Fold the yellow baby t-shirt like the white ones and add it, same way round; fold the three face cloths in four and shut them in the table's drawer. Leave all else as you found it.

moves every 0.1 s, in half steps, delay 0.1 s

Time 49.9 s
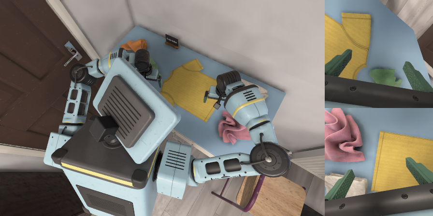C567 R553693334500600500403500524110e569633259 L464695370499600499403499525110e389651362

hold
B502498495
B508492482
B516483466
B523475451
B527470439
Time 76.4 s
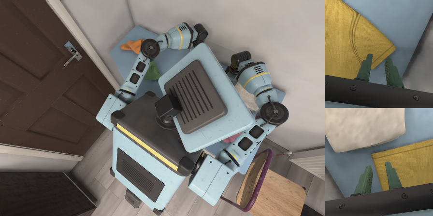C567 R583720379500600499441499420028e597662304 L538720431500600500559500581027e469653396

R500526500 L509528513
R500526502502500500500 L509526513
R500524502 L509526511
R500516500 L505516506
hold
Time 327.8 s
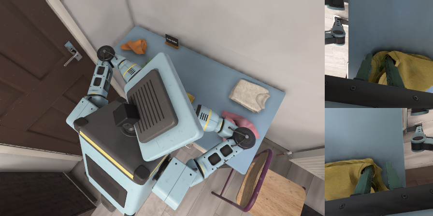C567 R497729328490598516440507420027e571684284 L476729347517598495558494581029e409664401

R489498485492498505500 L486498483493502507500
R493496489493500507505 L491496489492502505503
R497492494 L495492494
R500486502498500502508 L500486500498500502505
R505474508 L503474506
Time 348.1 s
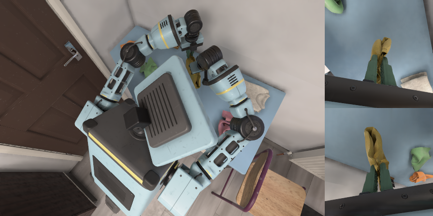C567 R530676375489592538404499473007e569658292 L522677401499600502596501527008e452644381

R460500520502496500500 L456500520500498500500 B505485491
R458500522500496500500 L454500520500496500500 B505485491
R456498520500496500500 L452498520500496500500 B505484491
R454500520 L452498520500498500500 B505484491
R456500520500498500500 L452500520500496500500 B505484491
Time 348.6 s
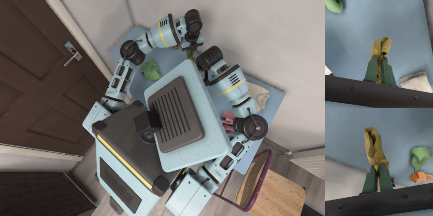C567 R530676374489592538404500473007e571656292 L523676401499600501596500527008e451645386

R456500520500496500500 L454500520e453498518 B506484491
R456500522500496500500 L454500520500498500500e455496516 B506485491
R458500522 L455500518500498500500 B505485492
R460500520500498500500 L455500518500496502500 B504485492
R461498515502496500500 L457498518 B504486492
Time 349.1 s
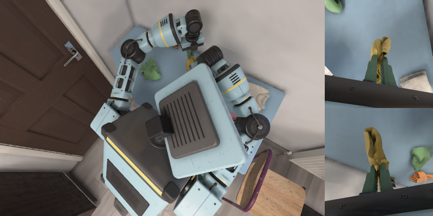C567 R530676375489592538404500474007e572655292 L523677401499600501596500527008e451645388

R463498515 L461498515500498500500 B505487492
R465500517500498500500 L463502515498498500500 B504488493
R469500517 L465502515498498500500 B504489494
R473500512500498500500 L469500513500498500500 B503490495
R475500510e483490508 L475498510 B503491495
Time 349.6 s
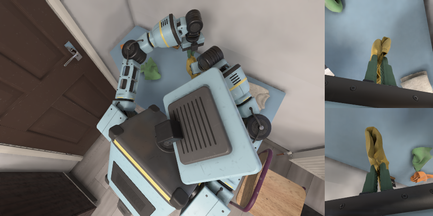C567 R531676374489592538403500474007e572654291 L523677401499600501596501526008e452647388

R481500510500498500500 L479500510500498500500e476496502 B502493496
R483498508 L483500508e482494502 B502494496
R486500505 L485498507 B502496497
R492502505 L490500505 B501497498
R496500502
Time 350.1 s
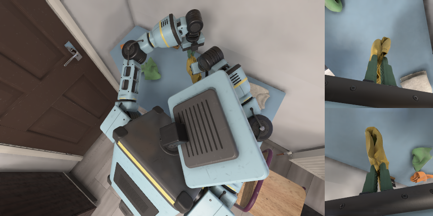C567 R531676374489592538404500474007e573652290 L524676400499600501596501526008e453647388

L498500500
hold
hold
hold
hold
hold
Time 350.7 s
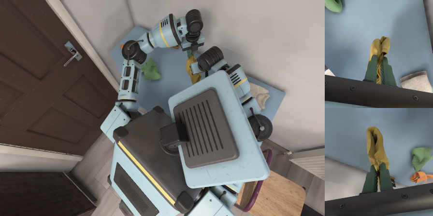C567 R531676374489592538403500474007e572652290 L523676400499600501596501526008e452647388

hold
hold
B501498498
B503493493
B507486485
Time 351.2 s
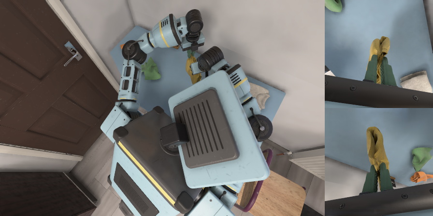C567 R531676374490592538403500474007e573652289 L524676400499600501597501526008e453647388

B510479478
B513473472
B514469467
B515467464
B516467464
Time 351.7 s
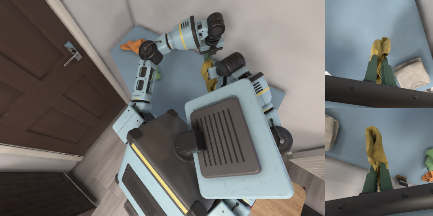C567 R553676364493592539402500482007e588652276 L549676391499600501598501518008e477647384

B515468466
B514470469
B512475473
B509481479
R496500502 B505488487
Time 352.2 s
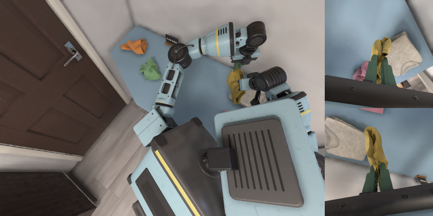C567 R584676346497592540400500495007e607652255 L583676373499600501600501505008e510647376

hold
hold
hold
hold
hold
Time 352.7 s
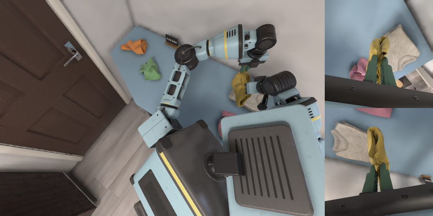C567 R588676342499592540400500497007e610652251 L588676370499600501600501503008e516647374

hold
hold
hold
hold
hold
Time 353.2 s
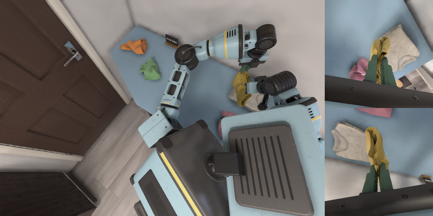C567 R589676342499592540400500497007e610652251 L588676370499600501600501503008e516647374

hold
R503502506505506506500 L512502505502510502500
R505504512509514509500 L527504508504518504500e525488484
R509506513511516511500 L533504509506522503500e528480479
R509506513513516511500 L531502511506522503500e526484480
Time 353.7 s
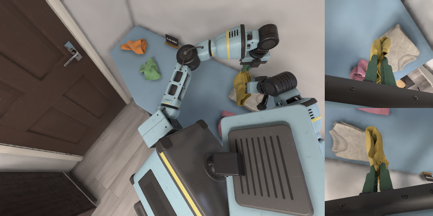C567 R589676344498590543400496502007e611653250 L591677371498600503600502497008e519646372

R507504513513516511500 L525504514506522503500e527494484
R507504515511516511500 L524504516506522503500
R506506518511518509500 L522506518506524501500
R504508520512520505500 L520506518508526499500
R500506522512520503500 L518506519510526499500
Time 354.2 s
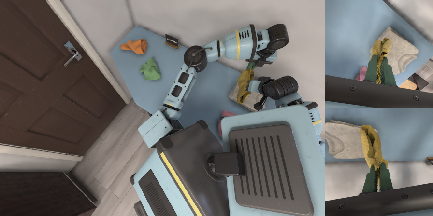C567 R591678347496585552402486516007e613657249 L598678375496600509597506476008e526644368

R498506524510520505500 L518506519510524499500
R495506529510518505500 L518506521508524499500
R493508533510520503500 L518506521508524501500
R491508533510520503500 L516508519508524501500
R489506531510518503500 L514508517508522499500
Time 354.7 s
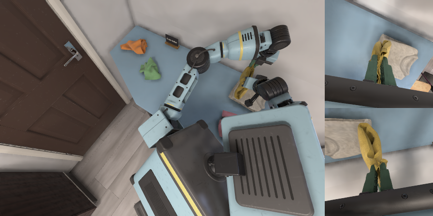C567 R591680355504579561407480532007e612659251 L603680380499599517589508455008e529645367

R492504521508512501500 L509504511506514499500
hold
hold
L500500500
hold
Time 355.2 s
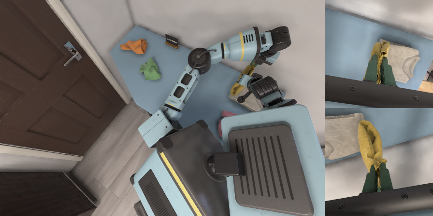C567 R589681359508576564411477539007e609660254 L605681382501598521584511446008e530646366

hold
hold
L498500500
hold
hold
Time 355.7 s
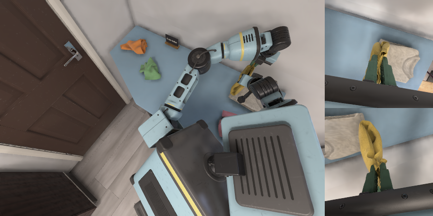C567 R589681359508576564411477539007e609660254 L604681382501598521584510446008e529646367

hold
hold
hold
hold
hold
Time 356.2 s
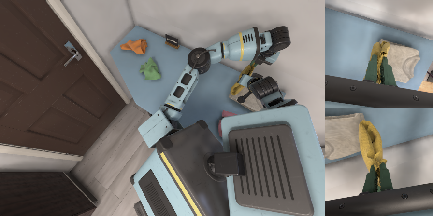C567 R589681359508576564411477539007e609660254 L604681382501598521584510446008e529646367

hold
hold
hold
hold
hold
